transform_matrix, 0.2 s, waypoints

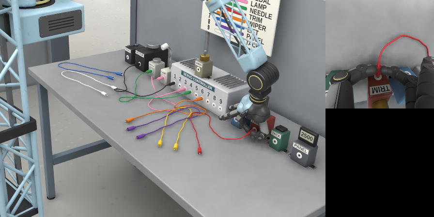R 721 -383 29, 23 21 -95, 6 97 23, 5, tips 0 -18 158, 30 118 163, 0 11 159, -30 126 155. Camera -596 -1159 866, 65 61 -45, 70 -72 4
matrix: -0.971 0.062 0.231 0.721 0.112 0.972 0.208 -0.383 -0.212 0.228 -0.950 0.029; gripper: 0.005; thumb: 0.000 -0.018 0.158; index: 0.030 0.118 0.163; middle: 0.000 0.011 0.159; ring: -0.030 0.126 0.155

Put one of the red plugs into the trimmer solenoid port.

matrix: -0.971 0.059 0.233 0.711 0.109 0.972 0.209 -0.380 -0.214 0.228 -0.950 0.033; gripper: 0.000; thumb: 0.000 -0.006 0.151; index: 0.030 0.123 0.158; middle: 0.000 -0.009 0.146; ring: -0.030 0.127 0.156
